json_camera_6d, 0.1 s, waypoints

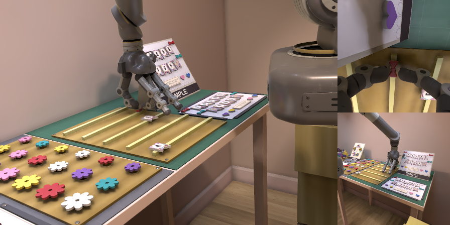R -87 -14 1086, 9 95 30, 81 11 -58, 14, tips 0 -20 158, 30 122 159, 0 17 160, -30 125 157. Camera 321, -9 -95 -30
{"arm": {"position": [-0.087, -0.014, 1.086], "rotation": [0.585, -0.294, 0.756, 0.806, 0.107, -0.582], "gripper": 0.014, "thumb": [0.000, -0.020, 0.158], "index": [0.030, 0.122, 0.159], "middle": [0.000, 0.017, 0.160], "ring": [-0.030, 0.125, 0.157]}}

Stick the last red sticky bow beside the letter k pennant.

{"arm": {"position": [-0.087, -0.010, 1.088], "rotation": [0.584, -0.294, 0.756, 0.806, 0.100, -0.584], "gripper": 0.014, "thumb": [0.000, -0.021, 0.159], "index": [0.030, 0.126, 0.156], "middle": [0.000, 0.017, 0.160], "ring": [-0.030, 0.124, 0.158]}}
